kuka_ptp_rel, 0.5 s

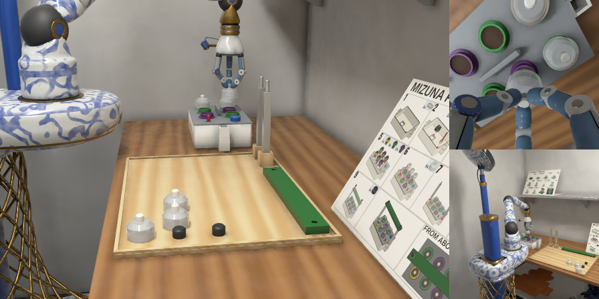R joints -51 51 -45 82 38 64 -22, 554 218 168, -1 0 -100, 93 37 -1, 9, tips 0 -12 145, 11 6 145, -12 6 145. Torso joints 586. Base. Camera 315 -1283 394, 14 95 -28, 99 -15 0

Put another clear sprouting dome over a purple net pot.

PTP_REL {A1 0.94, A2 1.97, A3 1.62, A4 0.66, A5 1.06, A6 -2.74, A7 -0.80}
GRIP(0.0)
SET_middle({middle_x -0.9, middle_y -1.9, middle_z 0.0})
